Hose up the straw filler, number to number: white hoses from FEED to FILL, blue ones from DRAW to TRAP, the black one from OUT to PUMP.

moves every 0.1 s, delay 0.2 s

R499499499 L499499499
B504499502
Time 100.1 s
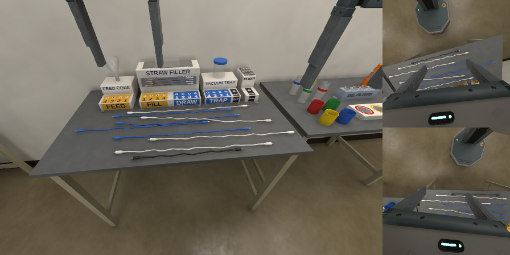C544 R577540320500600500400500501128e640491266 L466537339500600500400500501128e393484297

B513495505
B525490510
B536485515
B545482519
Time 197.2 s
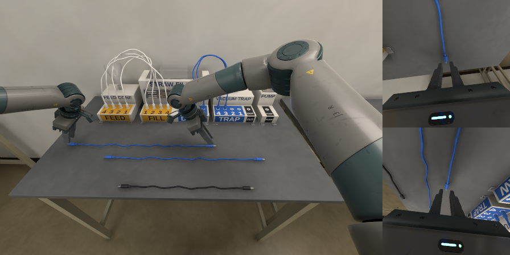C544 R524635365550587500501500600022e561539336 L359635367450587500500500400023e358544296

R501515499 L501515499e501516503
R501508499 L501508498e500512501
hold
hold
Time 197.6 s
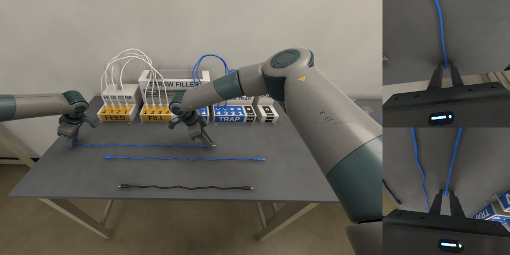C544 R525642365550586499501500600022e560542337 L359642367450587500500500400023e358549296

R501501499500500500478 L501501499500500500478
hold
hold
hold
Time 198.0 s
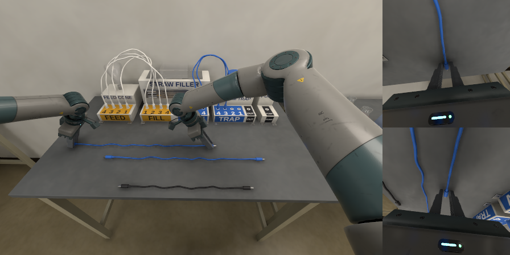C544 R525642366550587500501500600012e560543337 L359642367450587500500500400012e357549297

hold
L500501500
hold
hold
R501489499 L500489500
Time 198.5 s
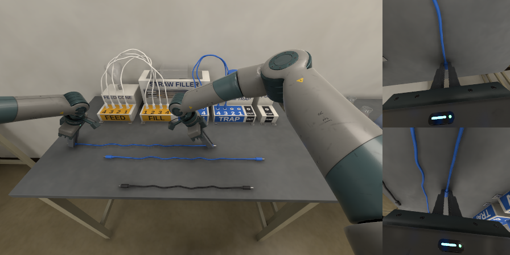C544 R524642366550586499501500600012e560543337 L359642367450587500500500400012e357549297

R501475499 L501475500
R503455499500502501500 L502454499500498500500
R506441498500505501500 L506440497500494499500
R512437498501511505500 L514436497500485495500
R517442498501518509500 L522441498501477491500e509477507
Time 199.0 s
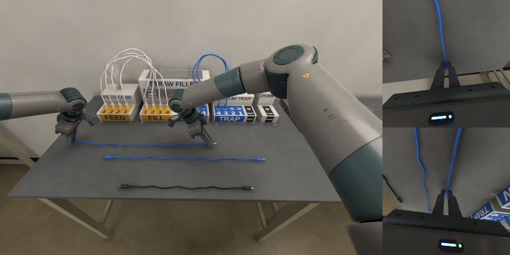C544 R525633365550587499502500600012e563535335 L359633366450587500501500400012e356545294

R520452499502522514500 L530451499502472487500e511480510
R520461500503523517500 L536460500504471484500
R520468500505522519500 L542467499506472481500
R518472500507521520500 L545471499508473480500
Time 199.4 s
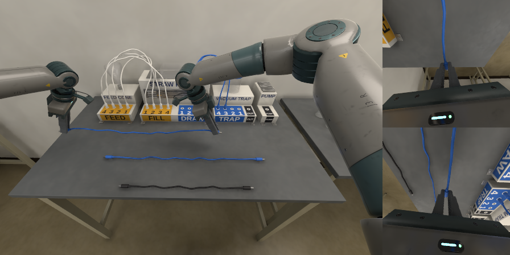C544 R530615365539592492521499598012e578525332 L366615367461592490526501403012e358538296

R518474500508521520500e562489478 L549474499510474480500
R517476501510520520500 L553476500512474481500
R516478501511520520500 L557477501514475482500
R514479502512519520500 L559478502515475482500
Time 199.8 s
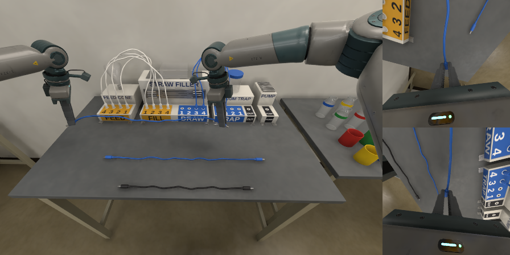C544 R535606366516599493544499590012e599521325 L381606367485599491554501416012e357536293

R514480502514518520500 L561479502516477482500e490499485
R515480503515516520500 L564479502518479482500
R518481504517513520500 L566480502520484482500
R520481504518510520500 L568481503522488483500
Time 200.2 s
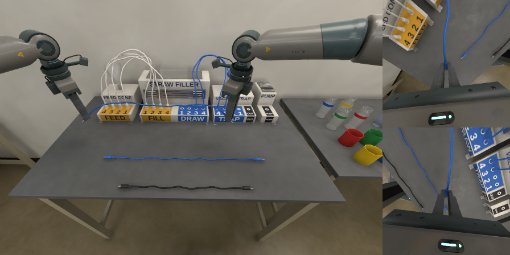C544 R540600367493600507563499578012e618520315 L400599368505600508576501435012e353536288

R525483504520506521500 L568483504524493482500
R528484504521503522500 L569484505526497482500e493509490
R528486504522501522500 L571486504526499482500e496510495
R524487505521500520500 L574487504525501484500e501510505
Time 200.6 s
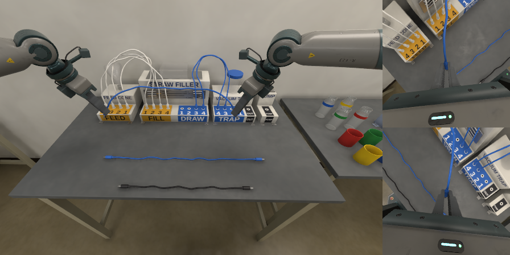C544 R547594369472592529571500570012e639527300 L421594370521592534584501446012e350539284

R521490507518500518500 L577489506522501486500e511509521
R519492511515500515500 L580492509518502488500e520508535
R519495517511500511500 L580495515513501490500e532504548
R518498523508500507500 L579497521509501493500e543502557
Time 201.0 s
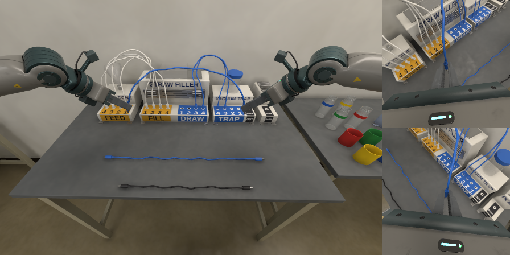C544 R554590371453574548571500570012e653538285 L445590373535575557585501447012e352541289

R516500531 L576499530e553500562
R512502538 L573501537e560501562
R507507544502500501500 L569507543502500499500e561506557
R501513549502500502500 L563514548503500498500e560513550
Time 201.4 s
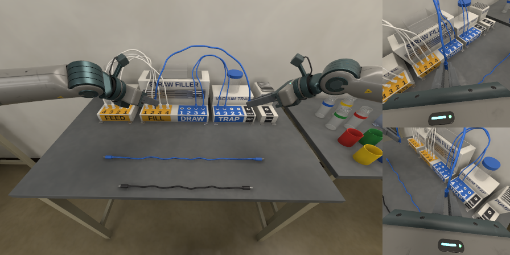C544 R560590380447566553571500570012e654541283 L471589381540566563584500446012e368541308

R495523554504500503500 L554523553505500497500e555524542
R491531559506500504500 L544531558507500496500e548534534
R490538562507501505500 L530539561508500495500e539542526
R490543562507501506500 L517544562509500495500
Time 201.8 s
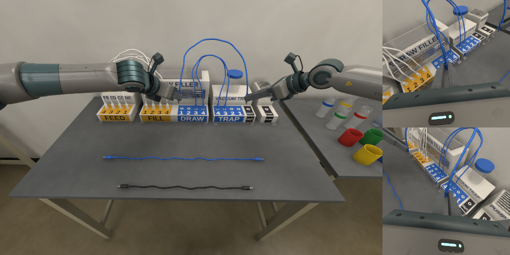C544 R560595396445563554571501571012e648545293 L492594397542564565584500446012e386546323

R493546556507501506500 L507546557509500495500
R496547548507501506500 L501547549509499495500e519549507
R499542534507501505500 L498542534507499496500e514544503
R500534520505501504500 L497535521
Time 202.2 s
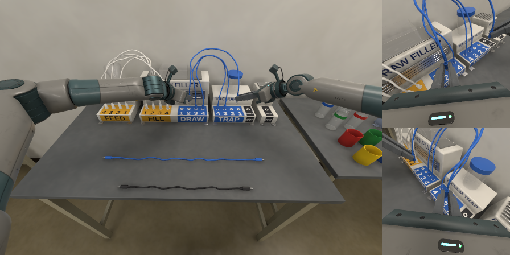C544 R558610416441556558571501571012e639560304 L499609417546555570584500446012e395562328

R500521509 L497521510503500499500
hold
L497503500
hold
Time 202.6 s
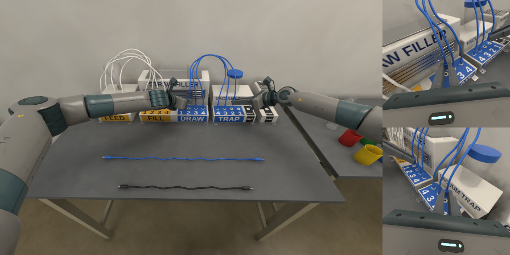C544 R558620423439550562571500570012e635570306 L499619424547550573584500446012e397570328

hold
hold
hold
hold
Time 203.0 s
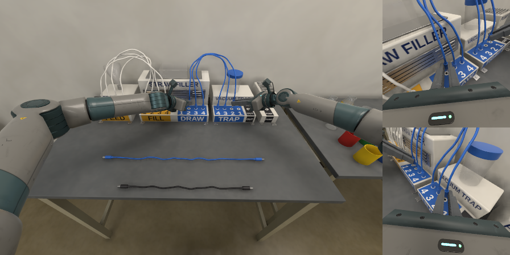C544 R558621424439550562571500570012e635570306 L498620424547550573584500446012e397571328

R497497498 L498499499
R496497498 L497499499
hold
hold
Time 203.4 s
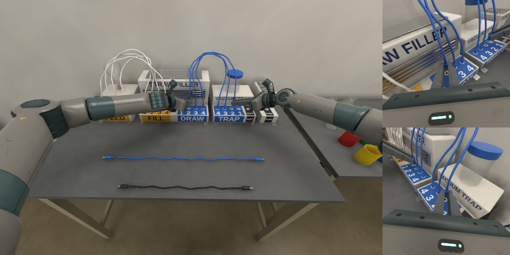C544 R557620424439550562571500570012e635570307 L498620424547550573584500446012e397571328

hold
hold
hold
hold
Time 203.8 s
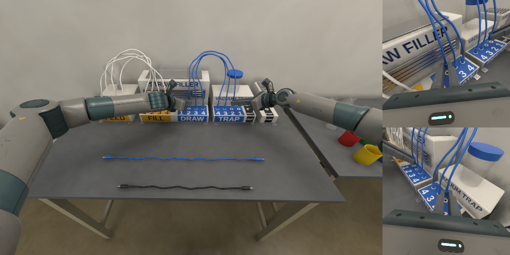C544 R557620424439550562571500570012e635569307 L498620424547550573584500446012e397571328

hold
hold
hold
hold
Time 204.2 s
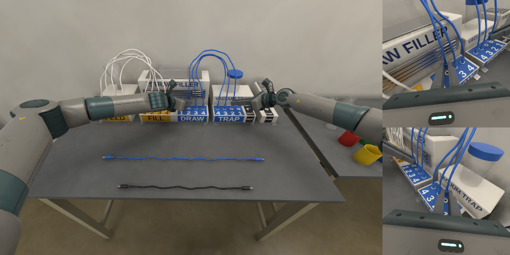C544 R557620424439550562571500570012e635569307 L498620424547550573584500446012e397571328

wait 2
R500502499 L499502499
R501506500 L498506499
R501509500 L498510499
R501511500 L498511499
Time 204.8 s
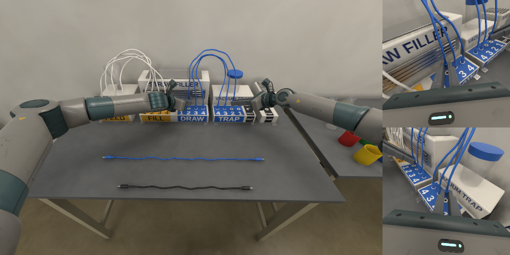C544 R557621424439550562571500570012e635570307 L498621425547550573584500446012e397571328

R500511500 L499511499
R499512499500500499500 L499512499499500500500
R499512499 L500513499
R499512499499500498500 L499513499498500501500e507502503
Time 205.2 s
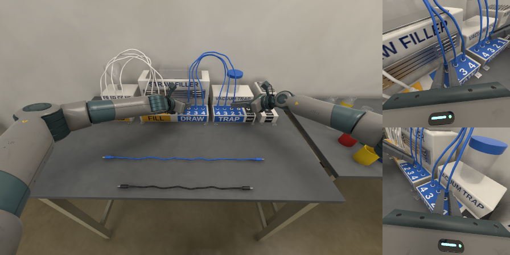C544 R558625424439550562571500570012e634573307 L497625425547550573584500446012e397574327

R499513499 L500513499e507501503
Le506499503
L500511499
hold
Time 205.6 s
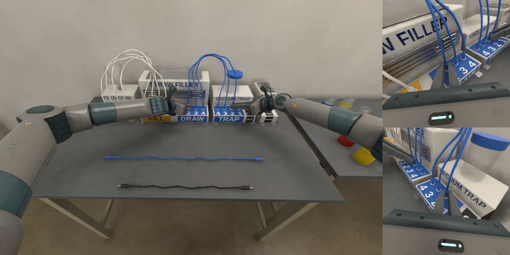C544 R558627425440550562571499570012e634575308 L497627426547550573584500446012e398575328

hold
hold
hold
hold
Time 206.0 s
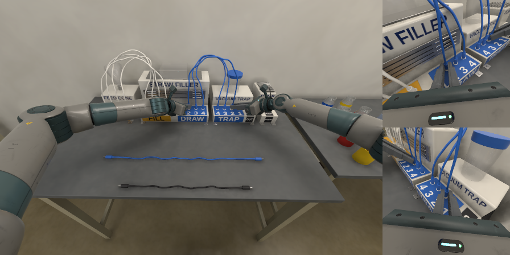C544 R558627425440550562571499570012e634575308 L497627426547550573584500446012e398575329

R499515499497500498500 L500516499497500502500
R499522499496500497500 L500523499496500503500
R500530499495500496500 L500530499495500503500
R500535499494499495500 L499536499493500504500
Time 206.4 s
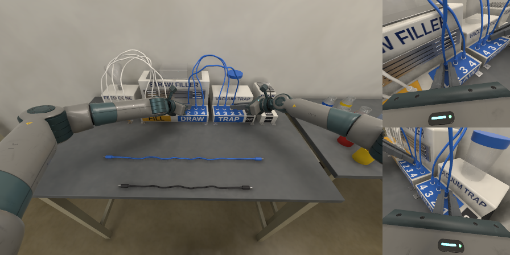C544 R558627426440550562572499570012e633575309 L497627426547550573584500446012e398576329

R500536499 L499537499
R500531499 L499534499
R500522498495500497500 L499522498495499503500e504496503
R500512499497500498500 L499512498496499502500
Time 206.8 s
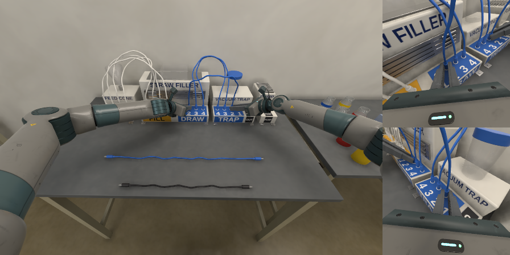C543 R558629427440550562571499570012e632577311 L498629428547550573584501446012e400577331

R500504499498500499500 L499504498498499501500
R500497499500499500500 L499497498500500500500
R500495499 L499495498
R500495499501500500500
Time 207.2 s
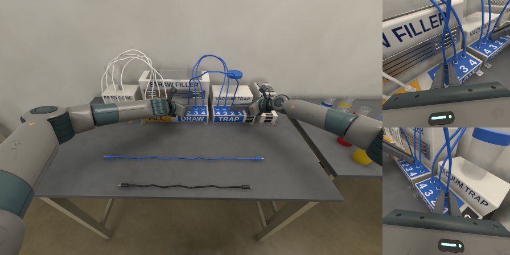C544 R558628426440550562572500570012e633576309 L497628426546550573584500446012e398576329

hold
hold
L499495498501500499500
hold
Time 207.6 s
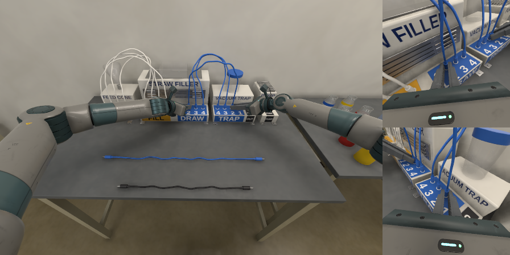C544 R557628424439550561571500570012e634575306 L497628425546551573584500446012e398575327

hold
hold
hold
hold
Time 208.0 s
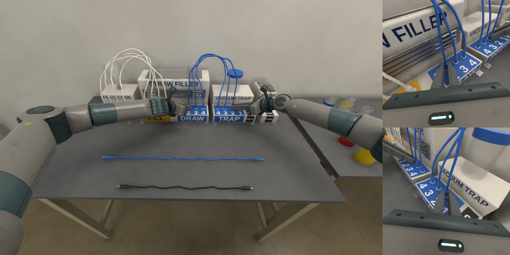C544 R557628424439550561571500570012e634575306 L497628424546551573584500446012e397575326

hold
hold
hold
hold
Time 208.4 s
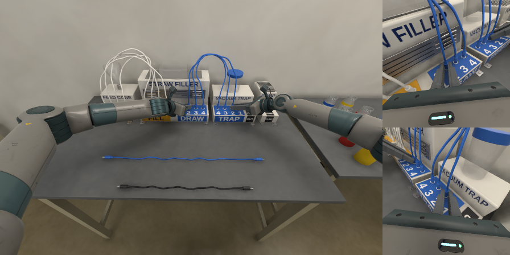C544 R557628423439551561571500570012e634574306 L497628424547551573584500446012e397575326

hold
hold
hold
hold
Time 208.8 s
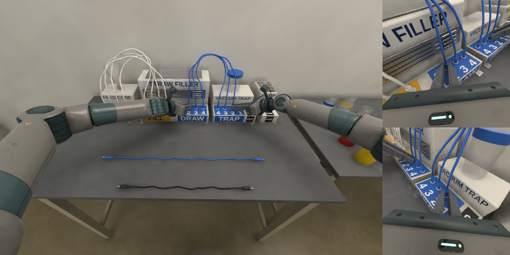C544 R557628423439551561571500570012e634574306 L497628424547551573584500446012e397575326

hold
R499498498500500500500 L499498498500500500500
hold
hold
hold
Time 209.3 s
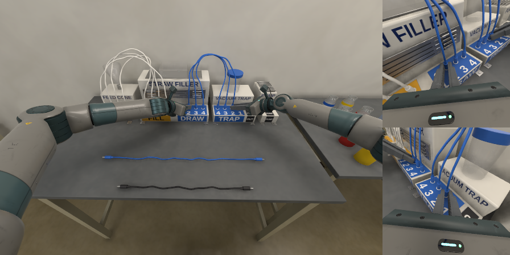C544 R557628424439551561571500570012e634575306 L497628424546551572584500446012e398575327

R499498498500500500510 L499498498501500500510
hold
hold
hold
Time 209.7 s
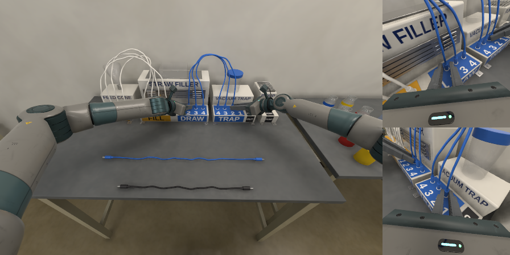C544 R557628424439550561571500570022e634575307 L497627425546551573584500446022e398575327

R502497496 L497498496500500499500
R508490490501500500500 L491490487
R516483481501500499500 L482482474500500500500
R522477469499499497500 L471477461499502503500e464479485
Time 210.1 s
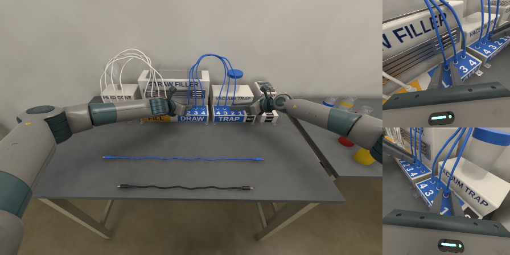C544 R558627423439551561571500570022e635574306 L496627423547550573584500446022e396575326

R525475459497496492500 L461477452496504508500e456461481
R523479453493493485500 L453481448492508515500e459440482
R519485451491490479500e512474491 L448486448488512521500e467426483
R514490452489489475500e506460495 L447492451486514526500e478421485
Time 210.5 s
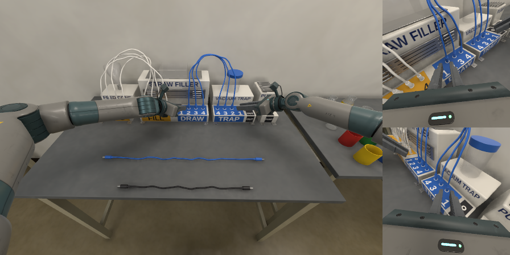C544 R566620412441556558569497573022e644565298 L486620410545556570582504443022e383565321

R511494454488488473500e500459501 L448495454484515528500e486427486
R509496455488488473500 L448497456483516529500e494437488
R507497455487488473500 L448498456483516529500e499448490
R505498454487488472500 L448498457483516529500
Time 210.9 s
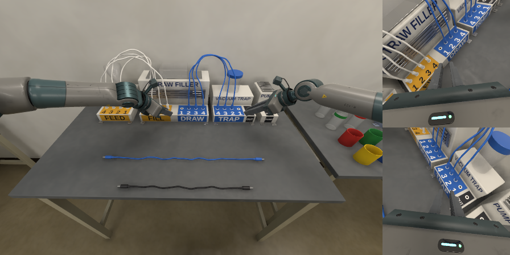C544 R571618397454577543557488582022e646552296 L469618395535578552569517429022e376542315

R504498454487487472500 L449499457483516529500
R504500454487487472500 L449500458483516529500
R503501454487487472500 L449501458483516529500
R503502455488488472500 L448502458484516530500
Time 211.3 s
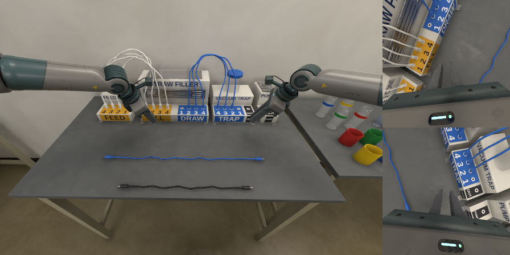C544 R572617382476593527540484590022e643543299 L452617382515593532548522415022e376529312

R502503455488488472500e471475525 L447503458484515530500e515479504
R502505455488488472500 L448504459484515530500e516483506
R501507455487488472500 L448506459484515530500e513495508
R501509455487488472500 L448508460484515529500e511505510
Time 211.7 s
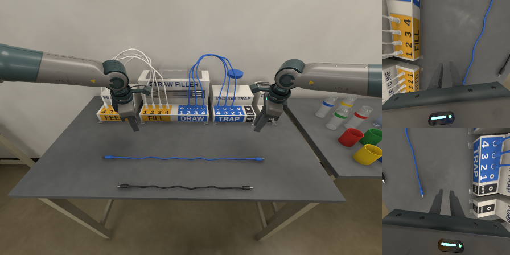C544 R573619368503599513523487596022e636535306 L436619368487598515525518405022e378523312

R501512457488488474500 L448513460485514528500e503518509
R501519458490489477500 L449518461487512524500e495524505
R501525463492492481500 L455524465490509518500e494523503
R501527472494495488500 L467527474494506511500e492524501
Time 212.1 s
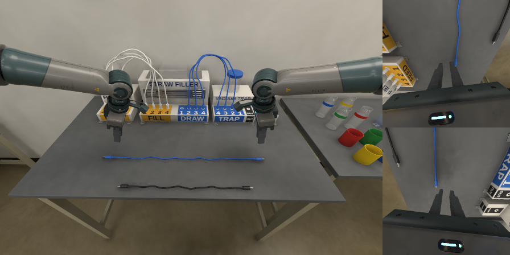C544 R574623354532595503506495600022e624531314 L419623355459591503505506400022e379527314

R500523483497497493500 L480525483497503506500e495522502
R501515492 L491516491498501503500e496518502
L497507496
hold
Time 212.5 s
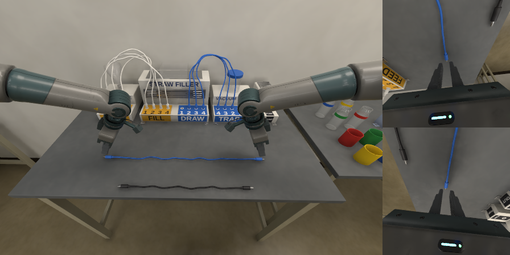C544 R574631347543591500501499600022e618534319 L410631348451587501500501400022e376533313

R500500498
hold
hold
R500499499 L500499499
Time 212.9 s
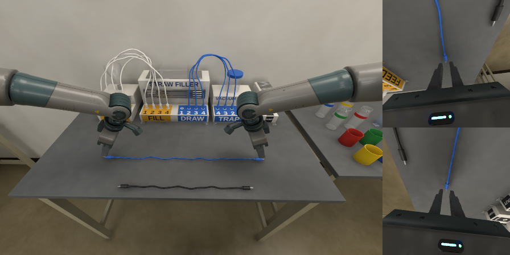C544 R574632346543590500501499600022e618535320 L410632348450587500500500400022e376534314

hold
R501499500 L501499499
hold
hold
R501500499
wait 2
R501508499 L499508499
R502517499 L498516499
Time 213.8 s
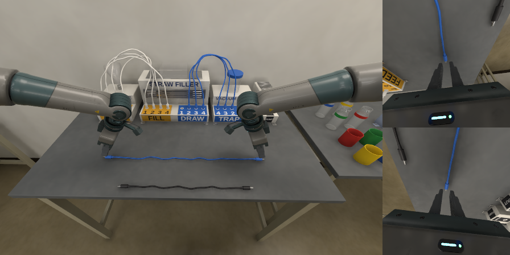C544 R575632347543591500501499600022e618535319 L410632348450587500500500400022e376534314

R502524499499500500500 L498523499
R501525499 L499524500
R500520499 L500520500
R500515499 L500516499e502515504
